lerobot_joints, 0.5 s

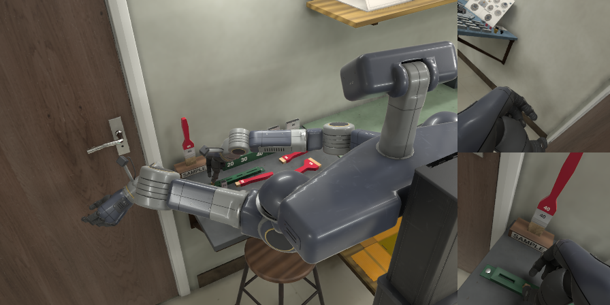R joints -17 74 -75 44 40 -60 72, 618 186 54, 0 25 -97, 100 -1 0, 7, tips 15 31 125, 16 62 126, 6 44 75, -10 40 66, -22 39 59. L joints 43 93 -131 57 49 -82 -163, 577 605 118, 59 68 -44, 77 -64 4, 18, tips 15 -24 125, 16 -70 126, 6 -44 74, -10 -40 66, -21 -39 59. Torso joints 521. Base. Camera -401 527 959, 74 -30 -60, -42 -90 -7
{"right_j1.pos": -16.6, "right_j2.pos": 74.0, "right_j3.pos": -74.9, "right_j4.pos": 43.8, "right_j5.pos": 39.8, "right_j6.pos": -60.0, "right_j7.pos": 72.0, "right_grip.pos": 8, "right_thumb_x.pos": 14.8, "right_thumb_y.pos": 30.5, "right_thumb_z.pos": 124.5, "right_index_x.pos": 15.6, "right_index_y.pos": 62.3, "right_index_z.pos": 125.5, "right_middle_x.pos": 6.3, "right_middle_y.pos": 43.5, "right_middle_z.pos": 74.7, "right_ring_x.pos": -9.6, "right_ring_y.pos": 40.4, "right_ring_z.pos": 65.9, "right_little_x.pos": -21.6, "right_little_y.pos": 39.5, "right_little_z.pos": 59.4, "left_j1.pos": 43.2, "left_j2.pos": 92.8, "left_j3.pos": -130.8, "left_j4.pos": 57.3, "left_j5.pos": 49.0, "left_j6.pos": -82.3, "left_j7.pos": -163.3, "left_grip.pos": 18, "left_thumb_x.pos": 15.5, "left_thumb_y.pos": -24.0, "left_thumb_z.pos": 124.7, "left_index_x.pos": 15.5, "left_index_y.pos": -69.7, "left_index_z.pos": 125.7, "left_middle_x.pos": 6.3, "left_middle_y.pos": -43.6, "left_middle_z.pos": 73.7, "left_ring_x.pos": -9.9, "left_ring_y.pos": -40.4, "left_ring_z.pos": 65.6, "left_little_x.pos": -21.2, "left_little_y.pos": -38.9, "left_little_z.pos": 59.3, "t1.pos": 521.2, "forward.pos": 0.0, "left.pos": 0.0, "turn_left.pos": 0.0}

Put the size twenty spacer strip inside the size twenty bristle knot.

{"right_j1.pos": -16.3, "right_j2.pos": 73.8, "right_j3.pos": -75.0, "right_j4.pos": 44.0, "right_j5.pos": 39.6, "right_j6.pos": -59.7, "right_j7.pos": 72.1, "right_grip.pos": 8, "right_thumb_x.pos": 14.6, "right_thumb_y.pos": 30.4, "right_thumb_z.pos": 124.5, "right_index_x.pos": 15.4, "right_index_y.pos": 62.5, "right_index_z.pos": 125.5, "right_middle_x.pos": 6.3, "right_middle_y.pos": 43.4, "right_middle_z.pos": 74.7, "right_ring_x.pos": -9.7, "right_ring_y.pos": 40.6, "right_ring_z.pos": 65.8, "right_little_x.pos": -21.8, "right_little_y.pos": 39.6, "right_little_z.pos": 58.9, "left_j1.pos": 43.2, "left_j2.pos": 92.7, "left_j3.pos": -130.7, "left_j4.pos": 56.9, "left_j5.pos": 49.1, "left_j6.pos": -82.5, "left_j7.pos": -163.5, "left_grip.pos": 18, "left_thumb_x.pos": 15.6, "left_thumb_y.pos": -23.8, "left_thumb_z.pos": 124.7, "left_index_x.pos": 15.4, "left_index_y.pos": -69.4, "left_index_z.pos": 125.6, "left_middle_x.pos": 6.2, "left_middle_y.pos": -43.7, "left_middle_z.pos": 73.9, "left_ring_x.pos": -9.9, "left_ring_y.pos": -40.5, "left_ring_z.pos": 65.5, "left_little_x.pos": -20.8, "left_little_y.pos": -38.9, "left_little_z.pos": 59.3, "t1.pos": 521.2, "forward.pos": 0.0, "left.pos": 0.0, "turn_left.pos": 0.0}
